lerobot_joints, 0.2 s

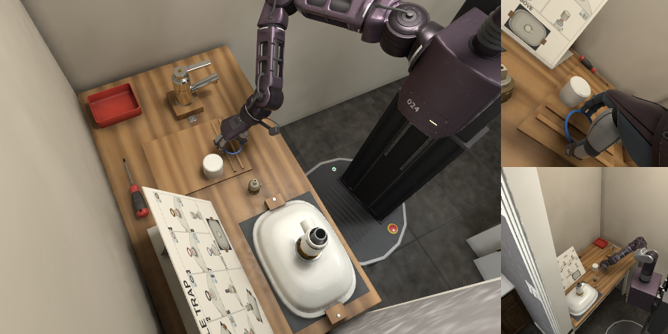R joints 75 73 -112 116 22 -54 94, 445 -319 55, 2 -1 -100, 95 -32 3, 54, tips 13 5 105, 20 72 105, 5 72 105, -8 34 53, -18 34 47. Torso joints 699. Camera 791 102 1021, -32 -31 -90, -77 63 6
{"j1.pos": 75.1, "j2.pos": 72.6, "j3.pos": -111.8, "j4.pos": 115.7, "j5.pos": 22.5, "j6.pos": -54.5, "j7.pos": 94.2, "grip.pos": 67, "thumb_x.pos": 12.8, "thumb_y.pos": 5.0, "thumb_z.pos": 104.8, "index_x.pos": 20.2, "index_y.pos": 71.9, "index_z.pos": 105.3, "middle_x.pos": 4.8, "middle_y.pos": 71.8, "middle_z.pos": 104.9, "ring_x.pos": -8.5, "ring_y.pos": 34.2, "ring_z.pos": 52.6, "little_x.pos": -18.3, "little_y.pos": 33.6, "little_z.pos": 47.3, "t1.pos": 699.3}

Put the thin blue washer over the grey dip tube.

{"j1.pos": 77.6, "j2.pos": 72.0, "j3.pos": -110.2, "j4.pos": 120.4, "j5.pos": 25.0, "j6.pos": -58.3, "j7.pos": 91.3, "grip.pos": 63, "thumb_x.pos": 12.7, "thumb_y.pos": 7.4, "thumb_z.pos": 104.8, "index_x.pos": 20.1, "index_y.pos": 70.9, "index_z.pos": 105.3, "middle_x.pos": 4.9, "middle_y.pos": 70.7, "middle_z.pos": 105.1, "ring_x.pos": -8.5, "ring_y.pos": 34.3, "ring_z.pos": 52.5, "little_x.pos": -18.1, "little_y.pos": 33.6, "little_z.pos": 47.2, "t1.pos": 699.4}
